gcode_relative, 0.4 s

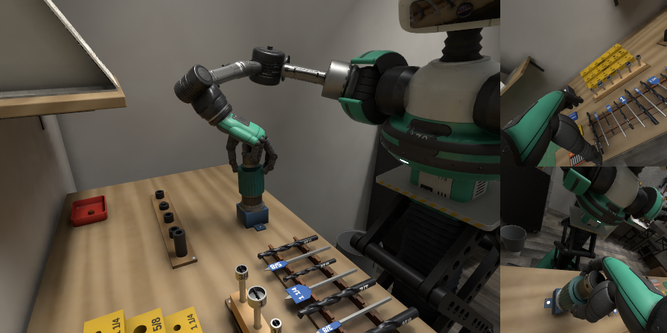R 438 -189 1003, -7 -8 -99, -86 51 2, 53, tips 14 12 124, 23 80 125, 6 80 126, -10 43 55, -22 42 51. L 392 325 1102, 0 0 -100, -100 0 0, 96, tips 15 12 123, 21 -106 124, 4 -106 125, -13 -107 122, -28 -104 102. Base. Camera 711 364 1247, -41 -84 -37, -89 45 -2

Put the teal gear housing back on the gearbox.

T1 G91 G1 X0.9 Y0.2 Z-18.8 A0.0 B0.0 C0.0 S38.2
